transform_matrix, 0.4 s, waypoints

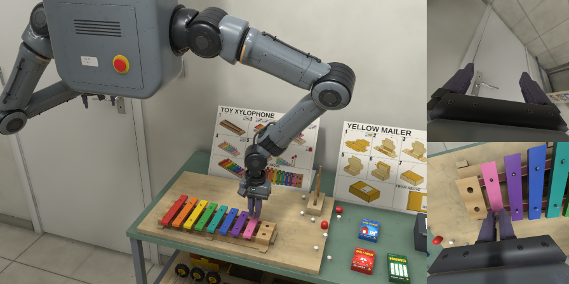R 138 -349 88, 0 0 -100, 0 100 0, 13. L 347 365 313, 39 27 -88, -57 82 0, 94. Base. Camera -972 -651 944, 83 33 -46, 36 -93 -3
right matrix: -1.000 0.001 0.001 0.138 0.001 1.000 -0.001 -0.349 -0.001 -0.001 -1.000 0.088; gripper: 0.013
left matrix: -0.725 -0.568 0.391 0.347 -0.497 0.823 0.274 0.365 -0.477 0.004 -0.879 0.313; gripper: 0.094
base: 0.000 0.000 0.000

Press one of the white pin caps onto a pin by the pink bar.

right matrix: -1.000 0.001 0.000 0.139 0.001 1.000 -0.002 -0.349 0.000 -0.002 -1.000 0.075; gripper: 0.000
left matrix: -0.725 -0.567 0.391 0.348 -0.497 0.823 0.274 0.365 -0.477 0.004 -0.879 0.313
